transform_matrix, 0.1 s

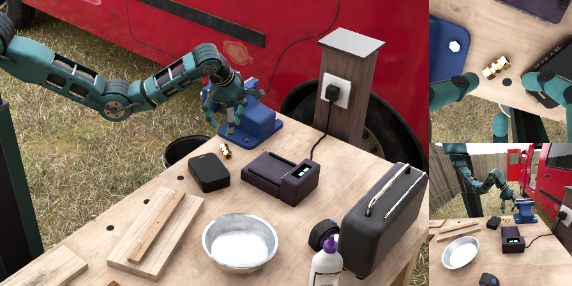R 542 354 1055, 0 0 -100, -31 -95 0, 54, tips 0 -35 153, 30 18 152, -31 18 153. Camera 1209 -797 1980, -42 68 -60, 85 53 0
matrix: 0.950 -0.313 -0.003 0.542 -0.313 -0.950 0.003 0.354 -0.004 -0.002 -1.000 1.055; gripper: 0.054; thumb: 0.000 -0.035 0.153; index: 0.030 0.018 0.152; middle: -0.031 0.018 0.153

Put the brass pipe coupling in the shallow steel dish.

matrix: 0.950 -0.313 -0.002 0.542 -0.313 -0.950 0.005 0.354 -0.003 -0.004 -1.000 1.035; index: 0.030 0.017 0.153; middle: -0.030 0.017 0.153
